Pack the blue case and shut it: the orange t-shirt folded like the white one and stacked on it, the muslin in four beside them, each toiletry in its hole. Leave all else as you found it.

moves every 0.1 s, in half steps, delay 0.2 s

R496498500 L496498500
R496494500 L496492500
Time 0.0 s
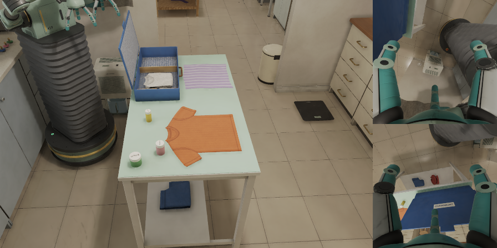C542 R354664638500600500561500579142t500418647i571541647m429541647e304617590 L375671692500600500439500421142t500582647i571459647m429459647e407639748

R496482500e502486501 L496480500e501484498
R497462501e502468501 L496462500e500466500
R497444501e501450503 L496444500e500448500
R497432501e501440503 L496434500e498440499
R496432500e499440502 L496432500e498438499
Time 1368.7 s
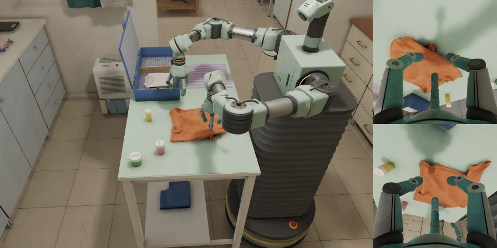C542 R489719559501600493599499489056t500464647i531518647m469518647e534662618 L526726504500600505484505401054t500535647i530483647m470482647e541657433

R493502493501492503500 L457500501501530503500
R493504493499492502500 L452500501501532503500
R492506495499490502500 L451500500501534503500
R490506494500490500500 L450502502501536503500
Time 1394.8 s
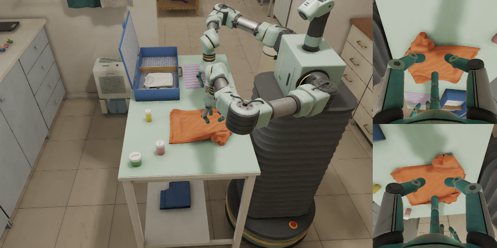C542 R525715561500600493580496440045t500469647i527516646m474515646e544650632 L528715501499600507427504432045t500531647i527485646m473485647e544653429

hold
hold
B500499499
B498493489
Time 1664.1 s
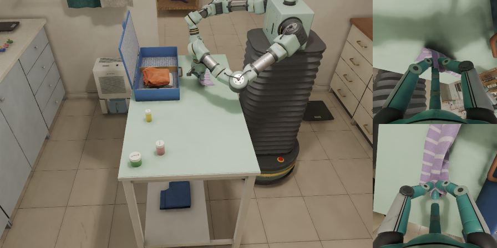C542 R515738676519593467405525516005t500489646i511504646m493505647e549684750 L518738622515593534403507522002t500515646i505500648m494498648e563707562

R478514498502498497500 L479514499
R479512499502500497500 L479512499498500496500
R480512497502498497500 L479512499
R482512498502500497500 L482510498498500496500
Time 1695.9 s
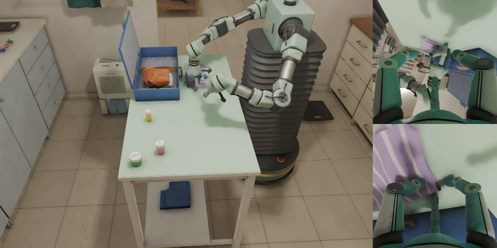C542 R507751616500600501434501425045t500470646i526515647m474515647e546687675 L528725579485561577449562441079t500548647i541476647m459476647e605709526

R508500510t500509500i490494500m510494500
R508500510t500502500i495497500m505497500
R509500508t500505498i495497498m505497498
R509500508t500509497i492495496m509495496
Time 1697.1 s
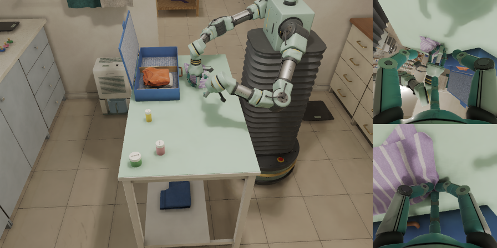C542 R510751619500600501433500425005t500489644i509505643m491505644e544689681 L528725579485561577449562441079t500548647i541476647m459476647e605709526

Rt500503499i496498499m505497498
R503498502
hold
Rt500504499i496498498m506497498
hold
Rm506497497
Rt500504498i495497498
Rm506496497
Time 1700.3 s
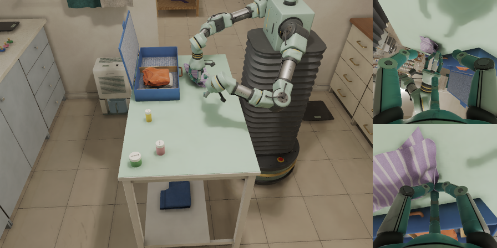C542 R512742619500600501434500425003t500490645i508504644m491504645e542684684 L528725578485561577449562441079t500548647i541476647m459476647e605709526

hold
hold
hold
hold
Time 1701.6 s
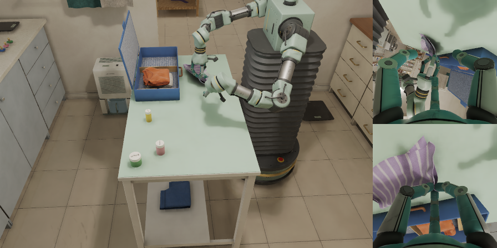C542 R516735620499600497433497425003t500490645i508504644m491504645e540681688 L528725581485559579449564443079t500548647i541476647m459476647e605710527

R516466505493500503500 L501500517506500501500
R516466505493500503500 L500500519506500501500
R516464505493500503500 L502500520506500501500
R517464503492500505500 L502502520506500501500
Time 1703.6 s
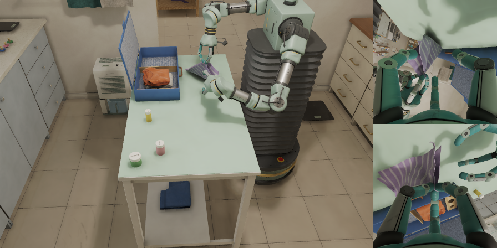C542 R524711620488596476435475428003t500490645i508504644m491504645e537671702 L528729593483546587446570453079t500548647i541476647m459476647e605720534

hold
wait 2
L510494504501494498500t500504500i504498500m496498500e511510502
L518490504502486497500t500510500i509495500m491495500e525512497
L530484505503480495500e543512491
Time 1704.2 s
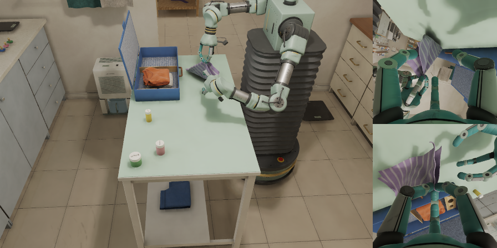C542 R524711619488596476435474428003t500490645i508504644m491504645e537671702 L528729593483545588446570453080t500548647i541476647m459476647e605720534

L536480506503476495500e554508489
L539480505503470492500e561506489
L540480508503468492500
L540480511504464493500
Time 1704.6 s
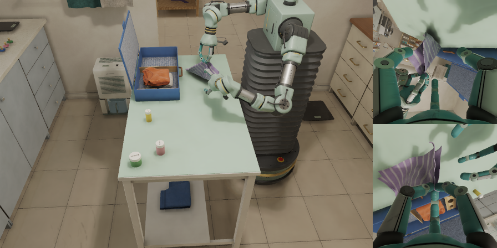C542 R525711619488596476435474428003t500490645i508504644m491504645e537671702 L532727594475545586454572449098t500557647i549471647m450472647e611722533

L541480514506464494500
L539482517506464494500
L537484521505464496500
L534484526505466496500
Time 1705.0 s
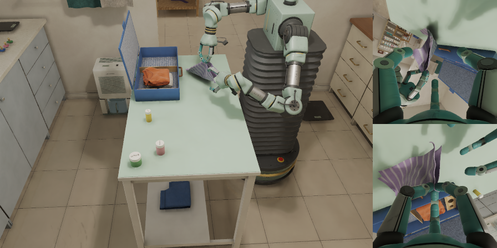C542 R525711619488596476435474428003t500490645i508504644m491504645e537671702 L537724595460544580468575442099t500558647i550471647m450471647e623723531

L530486528506470499500
L525488525506474499500
L520490522504478498500
L514492516503484499500
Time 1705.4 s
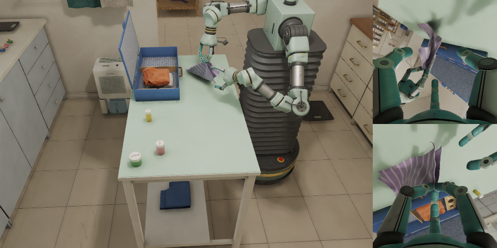C542 R525711620488596476435474428003t500490645i508504644m491504645e537671702 L542722598446543573481577440099t500558647i550471647m450471647e632725532

hold
L504496505
hold
hold
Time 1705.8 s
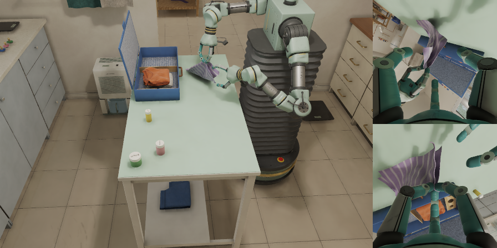C542 R525711620488596476435474428003t500490645i508504644m491504645e537671702 L544721600440542568486578439099t500558647i550471647m450471647e636728535

R501502503 L504494498498504499500t500495500i497502500m503502500
R499506502502500501500 L508492491496506500500t500487500i490506500m510506500
R496512502503500499500 L510490485492508497500m510506500
R494516501506500499500 L511488483491510499500i490506500m510506500
R494518501506500499500 L511488483489510498500t500491500i490506500m510506500
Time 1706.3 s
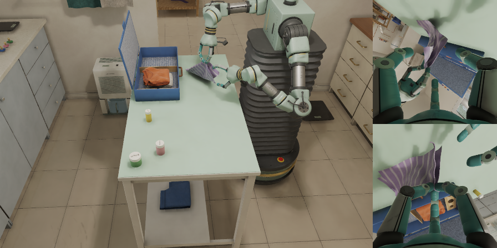C542 R524711620488596476435475428003t500490645i508504644m491504645e537671702 L544721600442543569486578439090t500552647i546473647m453473647e636727534

R494520501508502498500 L511488483489512498500t500488500i489506500m511506500e489468472
R493522503508502498500 L509488482488512497500t500488500i489506500m511506500
R492524502507500497500 L507490481488514497500t500487500i489506500m511506500
R492524502507500497500 L505492480486514496500t500488500i489506500m511506500
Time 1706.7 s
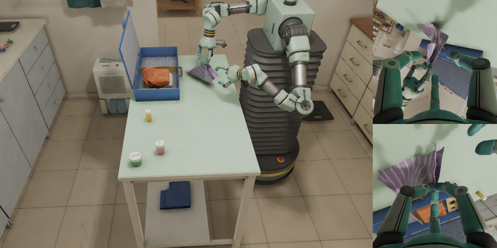C542 R523715619489597479435477428003t500490645i508504644m491504645e537672700 L546720597446547569483575436062t500539647i534481647m466481647e635721529

R492526502508500495500 L503494480485514498500t500495498i495503498m505503498
R492528502509500496500 L501496484483512497500t500496499i497502499m503502499
R489530503509500496500 L497498482483512497500t500497499i497502499m503502499
R489532503509500496500 L496498483482512496500t500493499i493504498m507504498
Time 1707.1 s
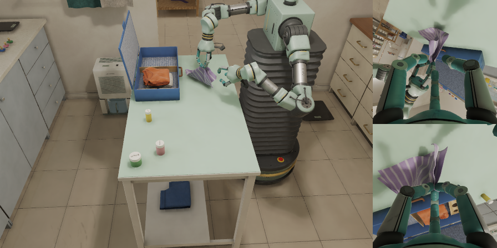C542 R522719619491598484434482427003t500490645i508504644m491504645e537673698 L546719593452553570479570432034t500525647i522487647m478487647e633715524

R487532501509500494500 L493500484480514497500t500501500i500500501m500500501
R487532501509500494500e508524472 L491500488480514497500t500498499i497502499m503502499
R487532501508500495500 L490502489479514496500t500503501i502499501m498499501
R488532500507500497500 L491500492480512495500
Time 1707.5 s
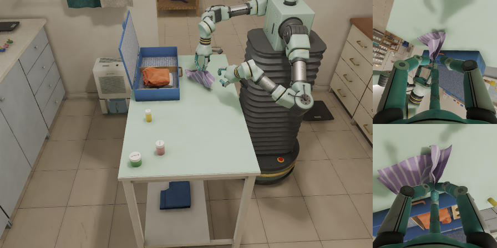C542 R520725620494599489434488426003t500490645i508504644m491504645e538675694 L546719590458561567476564427025t500520645i518490645m482490645e628708520

R488532500508500498500 L491500492481512493500i502499501
R486532500508500498500 L492502495481512493500m499499501
R486532500507500497500 L490504496480512490500
R486532500507500497500 L489504498480512490500
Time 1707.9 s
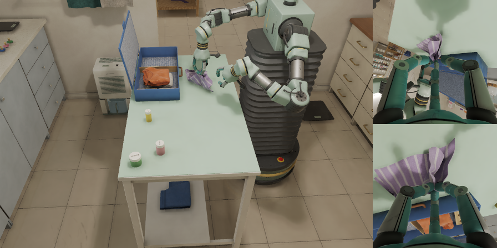C542 R517730619497600494433493426003t500490645i508504644m491504645e539679691 L544720588465569563472556422029t500523646i519489646m481489646e622703518

R487532501507500497500 L489502498480512490500
R487530501507500497500 L488502500482512491500
R489530503 L490502501481512493500
R489528503503500499500 L492504502482510491500
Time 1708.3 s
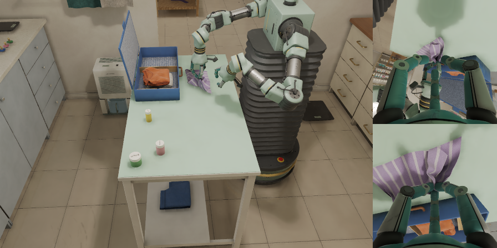C542 R514736619499600498433498425003t500490645i508504644m491504645e541681686 L542721587473578557469549418030t500523646i520489646m480488647e614700518

R490528501 L492504505482510491500
R490526501t500505497 L491504506484510492500
R492526502500500500500 L491502506484510492500
R492524502 L492502509485508493500
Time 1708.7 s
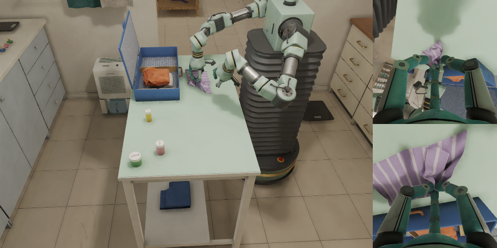C542 R512741619500600500433500425003t500490645i508504644m491504645e542684684 L541723587480584550466542416030t500523646i520489646m480488647e606698520

R493522503 L494502510485506493500
R494520501 L495502511487506494500
R494518501 L496502510487506494500
R494516501 L496502510489506495500
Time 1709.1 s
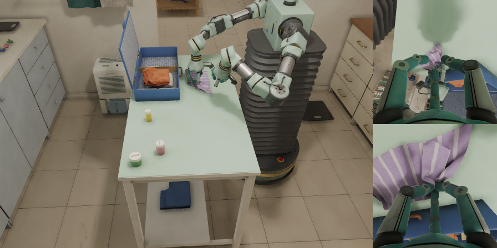C542 R510746619500600500433500425003t500490645i508504644m492504645e543686682 L539724588486589544464537414030t500523646i520489646m480488647e599697522

R496514502 L496502510490506496500
L497500508492504497500
R501506503t500505498
L501498503498500499500
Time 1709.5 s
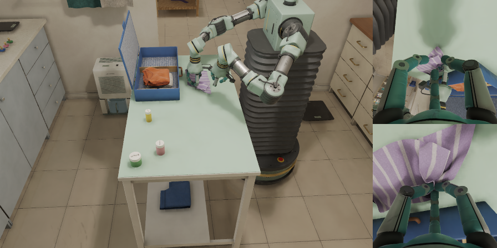C542 R509749619500600500433500425003t500491645i508504644m492504645e544688680 L538725589490592538462532413030t500523646i520489646m480488647e594695524

hold
hold
hold
R502498504
hold
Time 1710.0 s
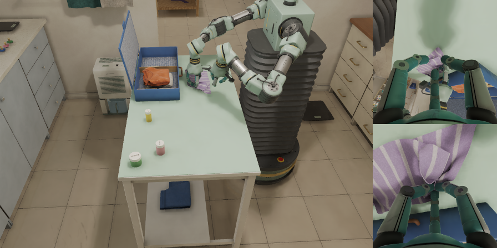C542 R509750619500600500433500425003t500491645i508504644m492504645e544688680 L538725589491593537461531413030t500523646i520489646m480488647e593695525

hold
R503490499497500501500 L504496500
R502482497496500500500 L507496497
R501474494491500499500 L509496496
R501470491489500498500 L511498493
R502470489487500499500 L511498493
R502470485486500500500 L511498490
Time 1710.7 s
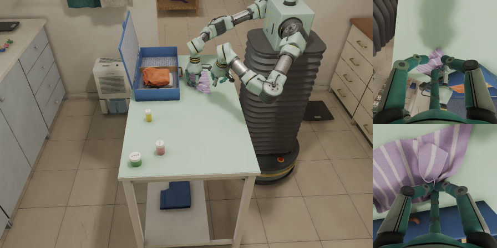C542 R509748618500600498433499425003t500491645i508504644m492505645e544688681 L538725588491593537461531413030t500523646i520489646m480488647e593695524

R502474482486500500500 L512496489
R500480481484500499500 L510496487
R500488481484500499500 L511496486
R499496478483500501500 L510498485
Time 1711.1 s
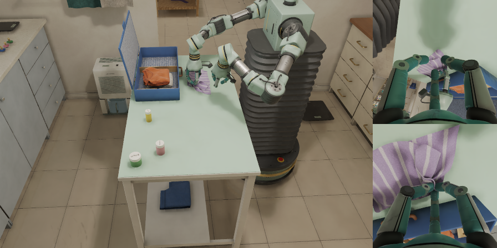C542 R508744615501600491433494426003t500491645i508504644m492505645e543687683 L540725587491593537461531413030t500523646i520489646m480488647e596694523

R499500478482500503500 L510498485
R498502477482500503500 L510498485
R496502476482500503500 L510496485
R496504476482502503500 L510496485
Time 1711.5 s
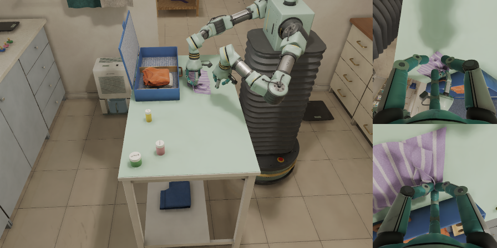C542 R508743611500598482433487427003t500491645i508504644m492505645e543688683 L541725584491593537461531413030t500523646i520489646m480488647e598693521

R496508476483502504500 L508496486
R496512476485500502500 L508498486
R495516478486500503500 L507498488
R496518481487500501500 L507498488
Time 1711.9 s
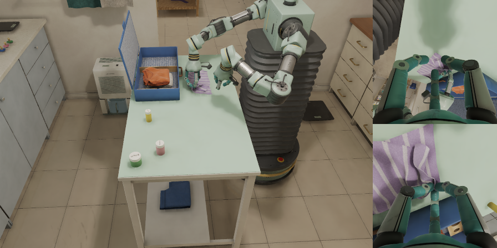C542 R507744607499596472433479429003t500491645i508504644m492505645e544691684 L542725581491593537461531413030t500523646i520489646m480488647e601692520

R496520483489500503500 L506498490
R497518486489500503500 L505496492
R499512490 L505496496
hold
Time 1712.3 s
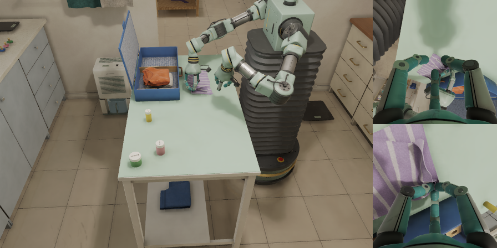C542 R505747603498594466434473430003t500491645i508504645m492505645e545694683 L543725579491593537461531413030t500523646i520489646m480488647e603692519

hold
hold
hold
hold
hold
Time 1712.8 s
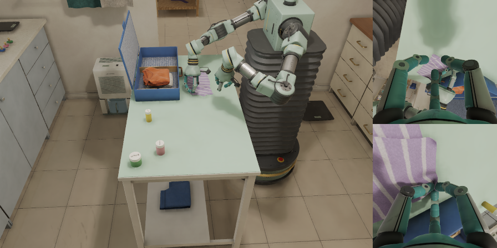C542 R505749601497593462434470431003t500491645i508504645m492505645e546696682 L544725578491593537461531413030t500523646i520489646m480488647e604691518

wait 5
Rm507496496
Rt500501499i498499499m503499498
Rt500493500i506504501m495503500
R503496502t500487501i511507502m489507501
Ri512507502m489507502
Rt500493501i508504501
hold
hold
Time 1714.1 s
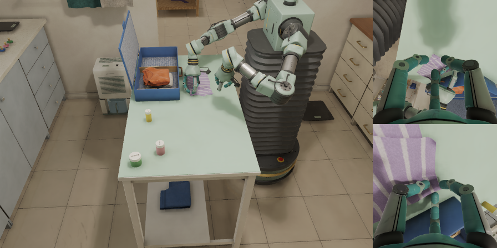C542 R505749601497593462434470431026t500479646i518510646m482510646e546696682 L544725578491593537461531413030t500523646i520489646m480488647e604691518

hold
hold
R502494504
hold
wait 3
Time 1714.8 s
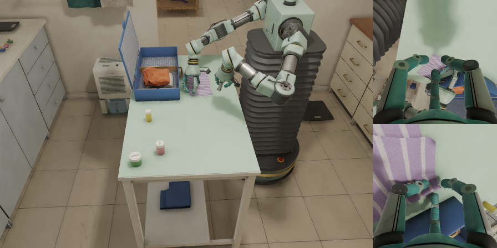C542 R505749601497593462434470431030t500477646i520511646m480512647e546696683 L544725578491593537461531413030t500523646i520489646m480488647e604691518

hold
R503488502 L497498505t500495500i496502500m504503500
R504478505 L494500510496500500500
R503468507 L488502516t500495500i496502500m505503500
R504464509 L486504519494500499500t500495500i496502500m505502500
R504462512 L482506522492500497500t500495500i496502500m505502500
R505462515501500498500 L482506522489500498500t500495500i496502500m505503500
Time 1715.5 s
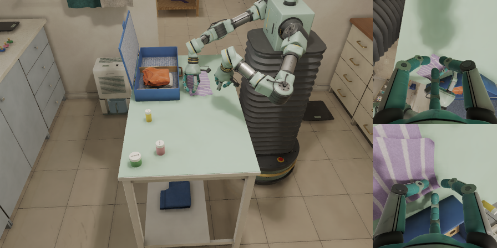C542 R505746602497593463434470431030t500477646i520511646m480512647e545695683 L543725579492593535461530413021t500518646i516491646m484491647e602692519

R504460519504502498500 L481506523489500498500t500495500i496503500m505503500
R504460524504506498500 L481508526489500498500i496503500
R507458530507508497500 L480510528490500496500t500497499i496502498m504503498e455516531
R507460538507508497500 L478512528490500496500t500499500i498501500m501500500
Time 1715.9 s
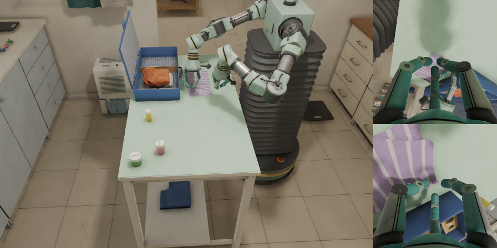C542 R505741603497593463434471431030t500477646i520511646m480512647e544692686 L539727582493595531462526411009t500512646i512493647m489494647e596693522

R509458543508508495500 L476512530489500498500
R510462549508508495500 L476514530488500497500
R509464553509510496500 L476514530488500497500
R510466556509510496500 L476516530486500496500
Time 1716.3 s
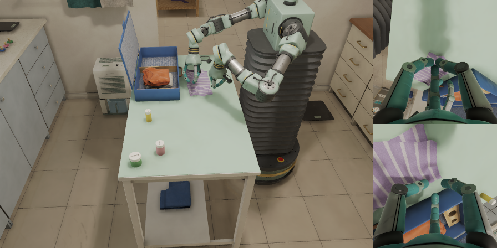C542 R506735609498594466430474433030t500477646i520511646m480512647e542688690 L536729586495596526462522410004t500510646i509495646m492495647e589695527

R510470556509510496500 L476516530488500497500
R507472556510510495500 L476518530485500498500
R508476555510510495500 L476518530487500499500
R507480556510510495500 L478520528485500498500
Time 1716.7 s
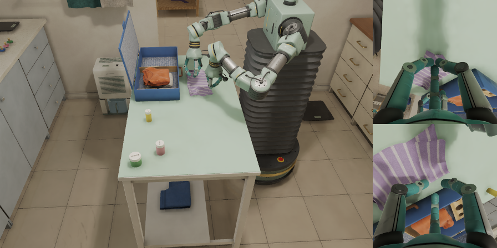C542 R507729617498596471426479436030t500477646i520511646m480512647e539684697 L531732591497598519462516409004t500510646i509495647m492495647e581695532

R508482555510510495500 L480522528488500497500
R507484556510510495500 L481522526488500497500
R507484554510508495500 L483522523489500498500
R508486552510508495500 L486520522488500500500
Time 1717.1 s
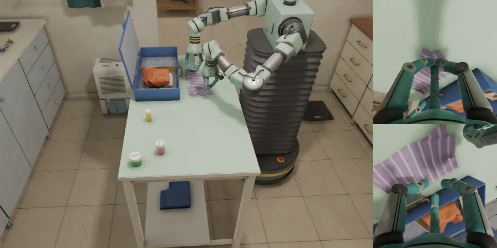C542 R508726626499597477422485440030t500477646i520511646m480512647e538680703 L527736595498599511463510408004t500510646i509495647m492495647e574696538

R508488547510508495500 L487520520490500501500
R507488545511510497500 L489522517491500499500
R506490539510510499500 L490522515493500500500
R506490536510510499500e499490513 L493520515493500500500
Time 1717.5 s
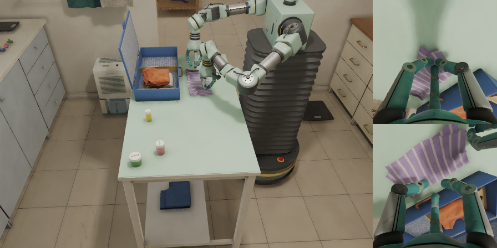C542 R509725634501598483419490443030t500477646i520511646m480512647e537677709 L525740598499600505463505407004t500510646i509495647m492495647e570697543

R506492532508508498500 L494518513
R505494526506506499500 L495514511496500500500
R504494519506504499500 L497508508
R503496511503502499500 L500504504
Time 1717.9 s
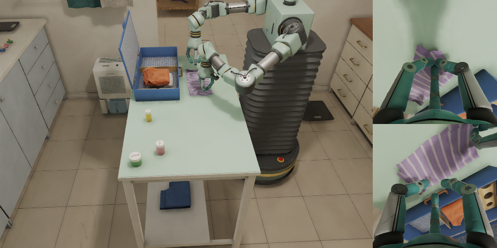C542 R510723640501599488416494447030t500477646i520511646m480512647e537674712 L523744600500600501463501407004t500510646i509495647m492495647e568699547

hold
hold
hold
hold
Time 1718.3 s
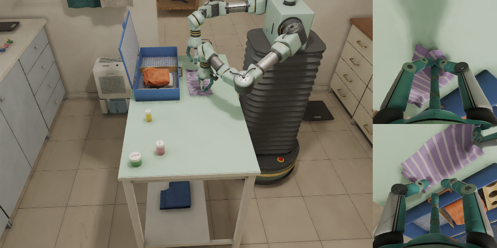C542 R510723643501599490415496448030t500477646i520511646m480512647e537673713 L522746601500600500463500407004t500510646i509495647m492495647e567699548

L502504504
L504510505
L503516507e503522514
L503518507e503524514
L503516507e503522514
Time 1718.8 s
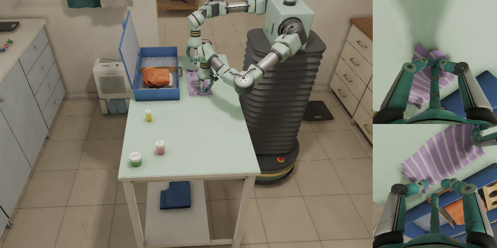C542 R510723643501599490415496448030t500477646i520511646m480512647e537673713 L523747601500600500463500407004t500510646i509495647m492495647e568700548

L502514504
L502510504
L503508502
L508504505
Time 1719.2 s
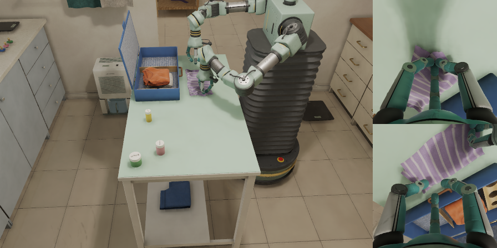C542 R510723643501599490415496448030t500477646i520511646m480512647e537673713 L523750602500600500463500407004t500510646i509495647m492495647e569703550

L514500508
L518500509
L520500510
L520500510
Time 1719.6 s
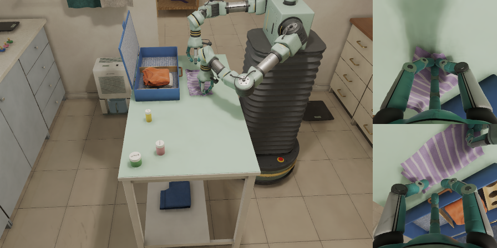C542 R510723643501599490415496448030t500477646i520511646m480512647e537673713 L524751602500600500463500407004t500510646i508495646m492495647e569704550

L521500511m500500499
L521500511
L520498510
L520498510t500501500
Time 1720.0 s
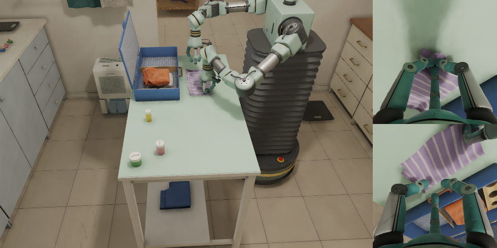C542 R510723643501599490415496448030t500477646i520511646m480512647e537673713 L526751603500600500463500407003t500510646i508496646m492495646e569704549

L520500510i502499501m500500501
L520500510
L520498510
L521498511i502498501
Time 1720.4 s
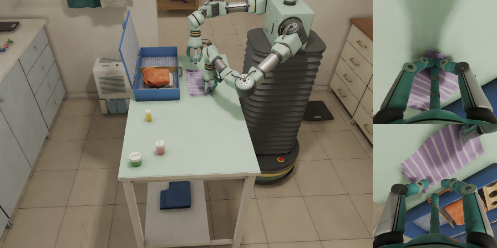C542 R510723643501599490415496448030t500477646i520511646m480512647e537673713 L529751605500600500463500407004t500510646i508496646m491495646e570704549

L521500511t500500501m500499500
L520500510
L518500509i502499501
L515500510t500499500m499498500
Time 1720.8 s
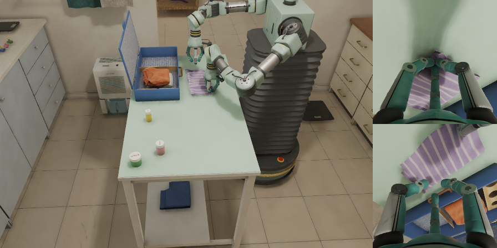C542 R510723643501599490415496448030t500477646i520511646m480512647e537673713 L532751606500600500463500407004t500511647i508495646m492496647e570704548

L510500506
hold
Lm500501500
Lm500501500
